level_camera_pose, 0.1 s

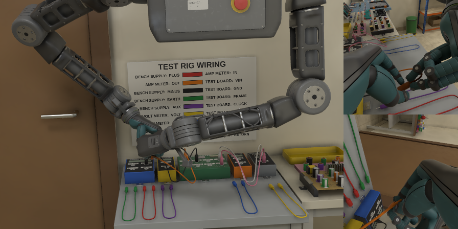R -83 464 1428, -3 50 86, -100 1 -4, 0, tips 15 37 125, 16 54 126, 7 44 67, -10 41 60. L -85 471 1455, 2 87 -50, -100 0 -5, 7, tips 15 -32 124, 16 -63 126, 6 -45 63, -10 -43 55. Base. Camera 610, -1 23 97, 100 4 0
R479616607497550586400501496000t500500500i500500500m500500500r500500500 L479618614502587450400500495007t500500500i500500500m500500500r500500500 B500500500

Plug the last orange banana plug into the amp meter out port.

Rt500506499i501494498 Lt500499500m500501505r500501506
